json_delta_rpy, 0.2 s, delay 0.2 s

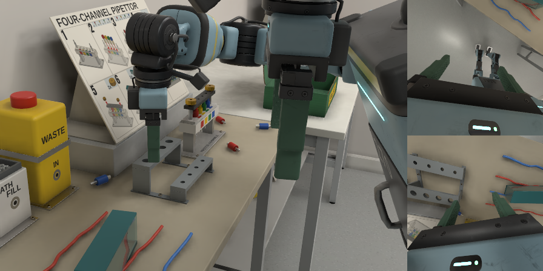R 495 -158 138, -1 -1 -100, -19 98 -1, 75. L 291 222 325, 0 0 -100, 0 -100 0, 110. Base. Camera 330 660 502, 8 -92 -38, -99 -10 4

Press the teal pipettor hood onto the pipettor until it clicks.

{"right": {"position": {"x": 7.1, "y": 46.4, "z": -7.2}, "rotation": {"roll": -0.3, "pitch": 0.2, "yaw": 17.6}}}
